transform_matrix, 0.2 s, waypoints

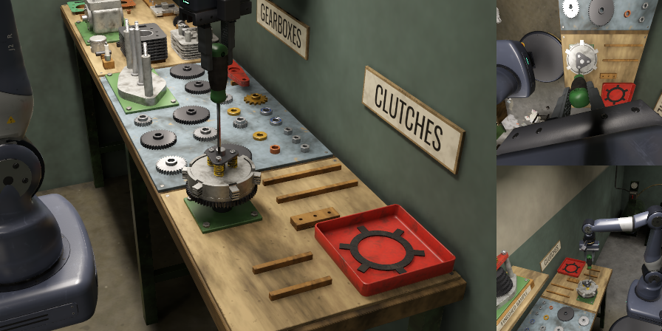R 431 80 318, -1 -1 -100, 96 28 -1, 31. Base. Camera 83 -880 715, 33 79 -51, 92 -39 0
matrix: -0.276 0.961 -0.005 0.431 0.961 0.276 -0.006 0.080 -0.005 -0.007 -1.000 0.318; gripper: 0.031
base: 0.000 0.000 0.000

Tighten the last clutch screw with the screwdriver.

matrix: -0.692 0.721 -0.011 0.430 0.721 0.692 0.000 0.081 0.007 -0.008 -1.000 0.315; gripper: 0.021
